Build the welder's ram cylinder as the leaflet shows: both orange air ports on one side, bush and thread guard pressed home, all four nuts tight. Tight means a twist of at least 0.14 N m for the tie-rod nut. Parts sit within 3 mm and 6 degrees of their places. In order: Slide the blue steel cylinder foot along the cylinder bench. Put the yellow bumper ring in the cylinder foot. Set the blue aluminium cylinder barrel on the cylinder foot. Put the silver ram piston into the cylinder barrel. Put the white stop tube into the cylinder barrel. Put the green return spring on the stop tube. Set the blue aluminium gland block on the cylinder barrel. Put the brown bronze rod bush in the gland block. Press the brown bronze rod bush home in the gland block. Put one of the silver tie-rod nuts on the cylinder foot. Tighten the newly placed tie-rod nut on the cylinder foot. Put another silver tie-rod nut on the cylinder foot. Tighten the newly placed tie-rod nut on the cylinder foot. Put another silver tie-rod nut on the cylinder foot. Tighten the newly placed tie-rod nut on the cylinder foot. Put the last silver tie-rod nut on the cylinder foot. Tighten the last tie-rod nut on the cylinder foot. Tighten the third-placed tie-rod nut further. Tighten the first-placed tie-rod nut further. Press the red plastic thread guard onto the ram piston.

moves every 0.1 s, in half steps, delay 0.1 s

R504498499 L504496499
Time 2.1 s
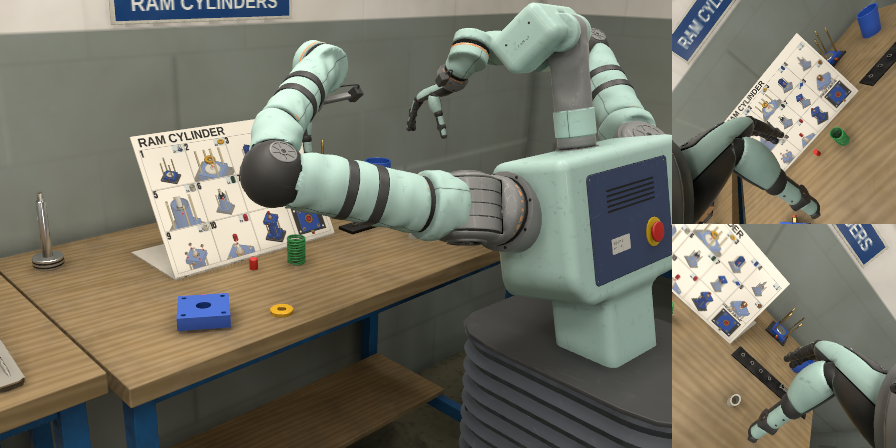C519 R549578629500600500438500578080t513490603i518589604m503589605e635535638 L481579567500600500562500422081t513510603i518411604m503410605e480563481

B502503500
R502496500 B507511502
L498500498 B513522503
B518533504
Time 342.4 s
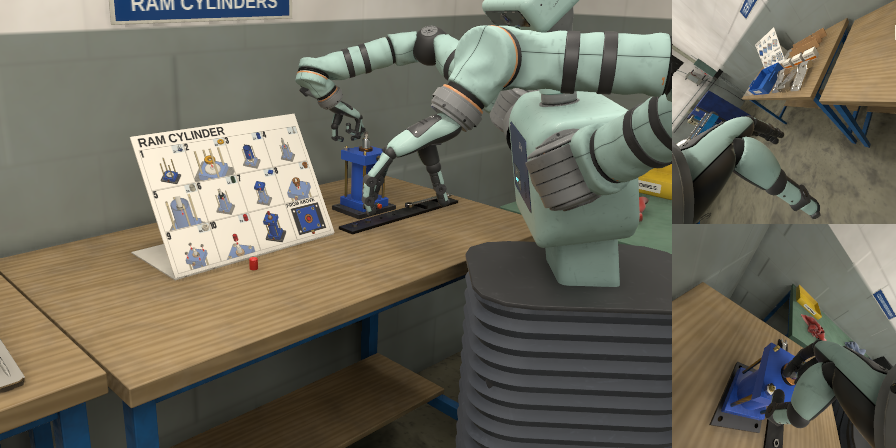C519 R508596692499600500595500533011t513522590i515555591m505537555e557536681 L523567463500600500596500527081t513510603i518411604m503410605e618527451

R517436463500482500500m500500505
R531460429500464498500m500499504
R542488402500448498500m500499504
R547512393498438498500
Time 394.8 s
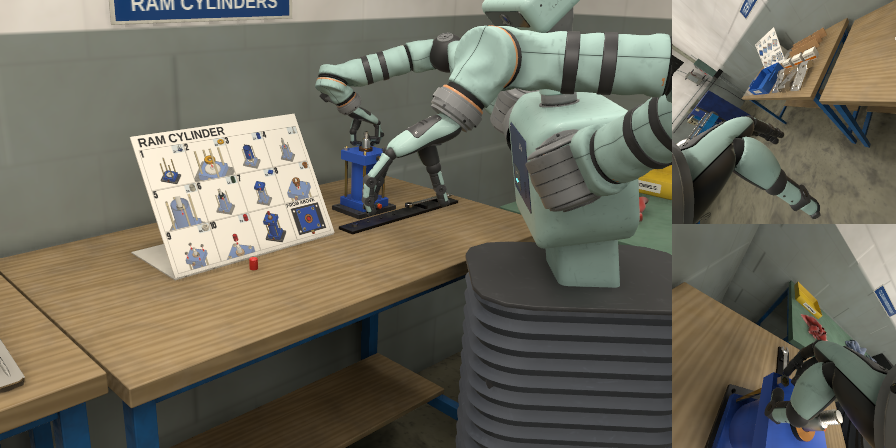C519 R520605703500600500596500528011t514523590i514556591m505536562e568543690 L523567463500600500596500527081t513510603i518411604m503410605e618527451

R502496498500512500500
R502498498500508500500t500503500i500495500
R502498500500508500500i500497500
R502496500500530500500t500502500
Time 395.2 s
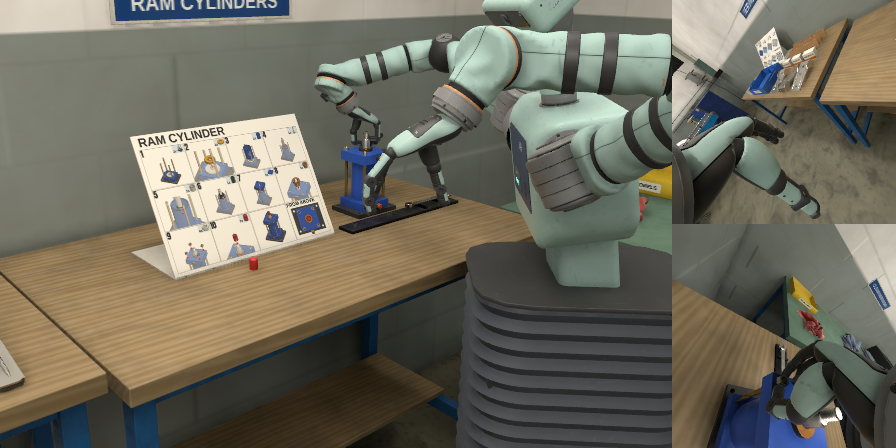C519 R520605703500600500598500521004t515527590i515551592m505536562e567543690 L523567463500600500596500527081t513510603i518411604m503410605e618527451

R502496498500554500500i500501500
R500498498500570500500t500501499i500496498
R500498500500578500500t501507496i502490495m500500498
R500498500500582500500t502512493i503485491m500500497
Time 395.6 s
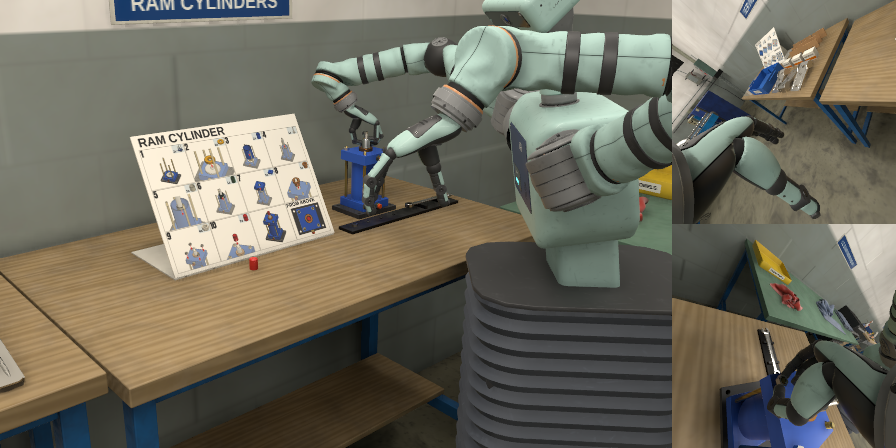C519 R520605703500600500596500471003t514528590i515551592m505536562e565546690 L523567463500600500596500527081t513510603i518411604m503410605e618527451

R502498502500580500500t502511494i503486492
R503498504500574500500t502510496i502488494m500500497
R503498506500564502500t502508497i501491496m500500497
R505496505500538502500t502506498i501493497
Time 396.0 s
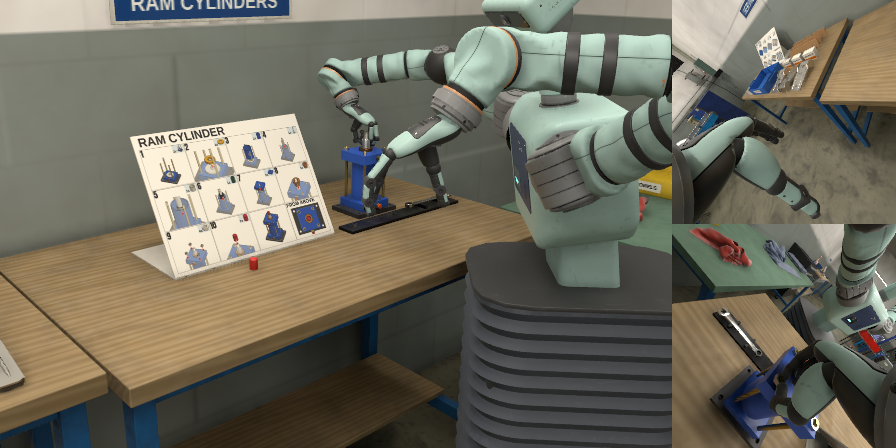C519 R519605702500600500565500424000t513530589i516547591m505536558e568551693 L523567463500600500596500527081t513510603i518411604m503410605e618527451

R507496505500514500500t503504499i501495498m500500497
Rt503502499i501497498
Rt503501500i500498499m500500497
R504498503500498502500t502501499i500498499m500500499
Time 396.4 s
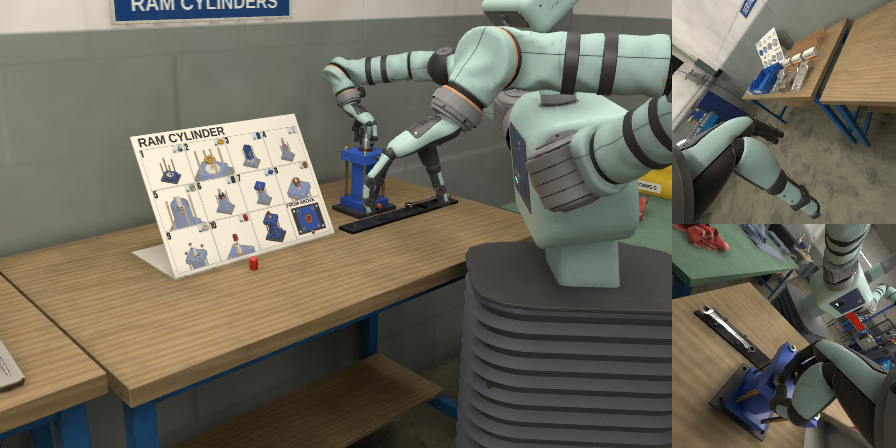C519 R519605702501600500560500420001t513529590i516549591m505536555e569552693 L523567463500600500596500527081t513510603i518411604m503410605e619527452

Rt500501500i500499500m500500501
R506500503500494502500t499500500i501500500
R506500501500468500500t500499500
R504498501500440500500t500498500i500501500
